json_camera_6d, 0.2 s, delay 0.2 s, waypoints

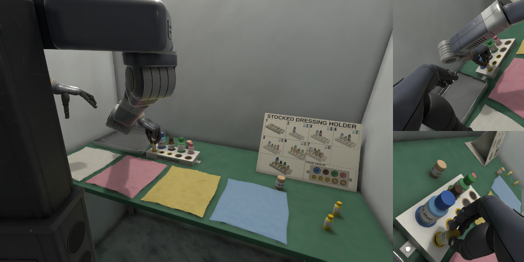R -229 55 1089, 0 95 31, 100 2 -7, 7, tips 16 34 124, 24 56 126, 6 56 125, -10 43 56, -22 41 51. L -506 -89 890, 17 85 50, -76 44 -48, 96, tips 15 12 123, 21 -106 124, 4 -106 125, -13 -107 122, -28 -104 102. Base. Camera 541, 3 -93 -36
{"right": {"position": [-0.229, 0.055, 1.089], "rotation": [0.078, -0.313, 0.947, 0.997, 0.024, -0.074], "gripper": 0.007, "thumb": [0.016, 0.034, 0.124], "index": [0.024, 0.056, 0.126], "middle": [0.006, 0.056, 0.125], "ring": [-0.010, 0.043, 0.056], "little": [-0.022, 0.041, 0.051]}, "left": {"position": [-0.506, -0.089, 0.890], "rotation": [0.626, 0.295, -0.722, -0.760, 0.437, -0.481], "gripper": 0.096, "thumb": [0.015, 0.012, 0.123], "index": [0.021, -0.106, 0.124], "middle": [0.004, -0.106, 0.125], "ring": [-0.013, -0.107, 0.122], "little": [-0.028, -0.104, 0.102]}, "base": [0.000, 0.000, 0.000]}

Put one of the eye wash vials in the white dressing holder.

{"right": {"position": [-0.228, 0.059, 1.091], "rotation": [0.082, -0.311, 0.947, 0.997, 0.025, -0.079], "gripper": 0.000, "thumb": [0.017, 0.041, 0.122], "index": [0.023, 0.050, 0.123], "middle": [0.006, 0.054, 0.124], "ring": [-0.010, 0.043, 0.056], "little": [-0.021, 0.040, 0.052]}, "left": {"position": [-0.505, -0.089, 0.890], "rotation": [0.626, 0.295, -0.721, -0.760, 0.437, -0.481], "gripper": 0.096, "thumb": [0.015, 0.012, 0.123], "index": [0.021, -0.106, 0.124], "middle": [0.004, -0.106, 0.125], "ring": [-0.013, -0.107, 0.122], "little": [-0.028, -0.104, 0.102]}, "base": [0.000, 0.000, 0.000]}
